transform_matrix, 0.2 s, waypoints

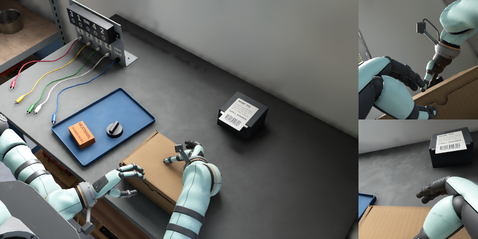R 519 -67 86, -6 84 -54, 97 -9 -24, 79, tips 3 -9 102, 18 83 105, 4 83 106. L 361 -62 96, 67 -42 -62, -69 -3 -72, 35, tips 13 -17 104, 18 -61 105, 3 -68 106. Base. Camera 63 -451 928, 49 41 -76, 65 -76 1
right matrix: 0.251 0.966 -0.062 0.519 0.537 -0.086 0.839 -0.067 0.805 -0.244 -0.541 0.086; gripper: 0.079; thumb: 0.003 -0.009 0.102; index: 0.018 0.083 0.105; middle: 0.004 0.083 0.106
left matrix: -0.284 -0.691 0.665 0.361 -0.906 -0.035 -0.422 -0.062 0.315 -0.722 -0.616 0.096; gripper: 0.035; thumb: 0.013 -0.017 0.104; index: 0.018 -0.061 0.105; middle: 0.003 -0.068 0.106
base: 0.000 0.000 0.000

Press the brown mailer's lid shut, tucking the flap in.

right matrix: 0.233 0.971 -0.051 0.518 0.542 -0.087 0.836 -0.067 0.807 -0.222 -0.547 0.084; gripper: 0.078; thumb: 0.003 -0.007 0.103; middle: 0.004 0.083 0.105
left matrix: -0.217 -0.732 0.646 0.374 -0.937 -0.029 -0.348 -0.064 0.273 -0.681 -0.679 0.119; gripper: 0.033; index: 0.018 -0.062 0.105; middle: 0.003 -0.063 0.105
